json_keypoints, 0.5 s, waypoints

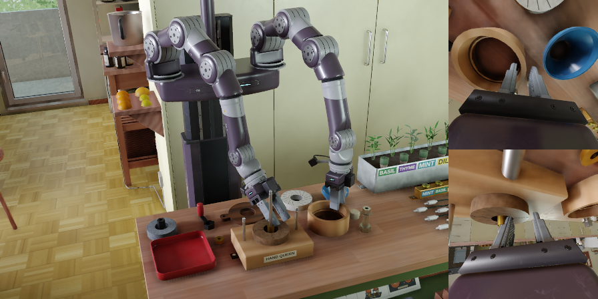R 536 51 83, 61 31 -72, -51 86 -6, 40. L 467 277 53, -1 -1 -100, -57 82 0, 28. Base. Camera 1555 -349 807, -89 21 -41, 25 97 -5
{"right": {"points": [462.5, 13.5, 169.7, 551.4, 25.3, 84.5, 520.8, 76.9, 80.9]}, "left": {"points": [467.5, 277.4, 172.8, 453.1, 296.5, 52.8, 480.3, 257.2, 52.8]}, "base": [0.0, 0.0, 0.000]}

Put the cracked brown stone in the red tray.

{"right": {"points": [464.7, 13.3, 173.9, 552.3, 23.7, 87.0, 521.6, 76.2, 83.7]}, "left": {"points": [468.1, 275.7, 172.0, 454.0, 296.4, 52.3, 480.7, 256.8, 51.8]}, "base": [0.3, 0.4, -0.001]}
